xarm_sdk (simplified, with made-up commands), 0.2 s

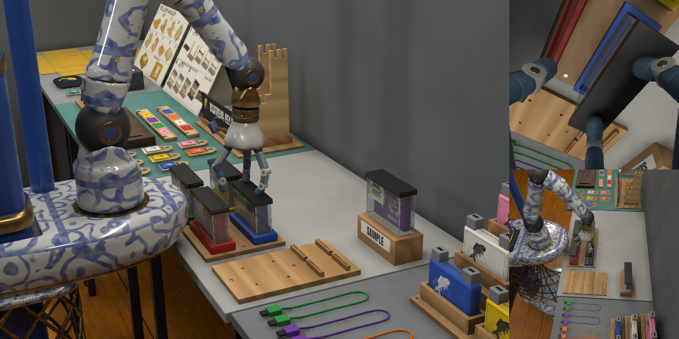R 353 -15 131, -9 0 -100, 100 0 -9, 74, tips 0 -45 147, 39 23 147, -38 23 148. Base. Camera -230 -1540 780, 35 87 -35, 92 -39 -4
arm.set_servo_cartesian([353.2, -15.3, 131.2, -174.8, 0.0, 89.8])
arm.set_gripper_position(444)
arm.move_thumb(0.0, -44.9, 146.9)
arm.move_index(39.5, 23.4, 147.1)
arm.move_middle(-38.3, 22.7, 147.5)
base.move(0.0, 0.0, 0.0)

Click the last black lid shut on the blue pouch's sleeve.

arm.set_servo_cartesian([353.2, -15.2, 139.0, -174.3, -0.2, 89.8])
arm.set_gripper_position(445)
arm.move_thumb(0.0, -44.6, 146.9)
arm.move_index(39.5, 22.4, 147.1)
arm.move_middle(-38.8, 23.5, 148.2)
base.move(0.1, 0.0, 0.0)
